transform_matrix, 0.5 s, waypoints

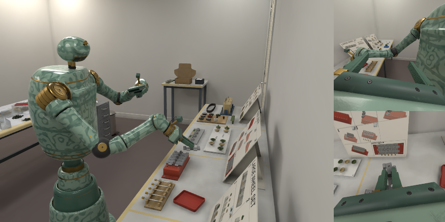R 687 -134 954, 81 0 -59, 0 -100 -1, 13. L 361 107 1157, -10 -99 -7, -96 11 -25, 110. Base. Camera 622 -1273 1469, -5 96 -28, 100 5 -1
right matrix: 0.587 -0.001 0.809 0.687 -0.008 -1.000 0.004 -0.134 0.809 -0.009 -0.587 0.954; gripper: 0.013
left matrix: -0.258 -0.961 -0.097 0.361 -0.043 0.112 -0.993 0.107 0.965 -0.252 -0.070 1.157; gripper: 0.110
base: 0.000 0.000 0.000

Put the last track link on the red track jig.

right matrix: 0.587 -0.002 0.809 0.687 -0.008 -1.000 0.003 -0.134 0.809 -0.008 -0.587 0.954; gripper: 0.000
left matrix: -0.258 -0.961 -0.097 0.361 -0.043 0.111 -0.993 0.107 0.965 -0.252 -0.070 1.157
base: -0.011 0.061 -0.108
